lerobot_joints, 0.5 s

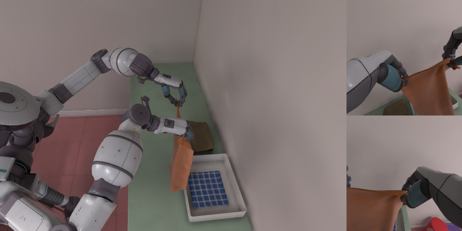R joints 134 42 -85 106 59 -80 92, 789 -93 632, 40 26 -88, 88 -36 29, 0, tips 23 52 151, 29 72 154, 6 69 153. L joints 131 44 -78 100 71 -71 59, 790 96 652, 28 -24 -93, -95 6 -31, 0, tips 21 -53 151, 30 -72 155, 6 -69 153. Torso joints 493. Base. Camera 615 -738 1371, 14 71 -69, 99 -13 6
{"right_j1.pos": 134.5, "right_j2.pos": 42.3, "right_j3.pos": -85.1, "right_j4.pos": 106.3, "right_j5.pos": 59.4, "right_j6.pos": -79.9, "right_j7.pos": 92.3, "right_grip.pos": 0, "right_thumb_x.pos": 23.0, "right_thumb_y.pos": 51.7, "right_thumb_z.pos": 150.7, "right_index_x.pos": 29.3, "right_index_y.pos": 72.2, "right_index_z.pos": 154.3, "right_middle_x.pos": 5.8, "right_middle_y.pos": 69.2, "right_middle_z.pos": 153.0, "left_j1.pos": 131.1, "left_j2.pos": 44.0, "left_j3.pos": -78.2, "left_j4.pos": 100.5, "left_j5.pos": 70.9, "left_j6.pos": -70.7, "left_j7.pos": 59.5, "left_grip.pos": 0, "left_thumb_x.pos": 21.5, "left_thumb_y.pos": -52.8, "left_thumb_z.pos": 150.9, "left_index_x.pos": 30.3, "left_index_y.pos": -72.3, "left_index_z.pos": 155.0, "left_middle_x.pos": 6.3, "left_middle_y.pos": -69.3, "left_middle_z.pos": 153.5, "t1.pos": 493.1, "forward.pos": 0.0, "left.pos": 0.0, "turn_left.pos": 0.0}

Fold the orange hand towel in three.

{"right_j1.pos": 133.8, "right_j2.pos": 42.5, "right_j3.pos": -85.5, "right_j4.pos": 106.6, "right_j5.pos": 59.2, "right_j6.pos": -79.6, "right_j7.pos": 92.7, "right_grip.pos": 0, "right_thumb_x.pos": 24.2, "right_thumb_y.pos": 67.4, "right_thumb_z.pos": 144.3, "right_index_x.pos": 29.0, "right_index_y.pos": 57.3, "right_index_z.pos": 148.7, "right_middle_x.pos": 6.1, "right_middle_y.pos": 64.1, "right_middle_z.pos": 150.7, "left_j1.pos": 130.2, "left_j2.pos": 44.1, "left_j3.pos": -78.4, "left_j4.pos": 100.6, "left_j5.pos": 70.6, "left_j6.pos": -70.4, "left_j7.pos": 59.6, "left_grip.pos": 0, "left_thumb_x.pos": 24.4, "left_thumb_y.pos": -69.9, "left_thumb_z.pos": 144.0, "left_index_x.pos": 29.3, "left_index_y.pos": -56.5, "left_index_z.pos": 148.5, "left_middle_x.pos": 6.3, "left_middle_y.pos": -63.9, "left_middle_z.pos": 151.1, "t1.pos": 497.5, "forward.pos": -0.2, "left.pos": 0.0, "turn_left.pos": 0.0}
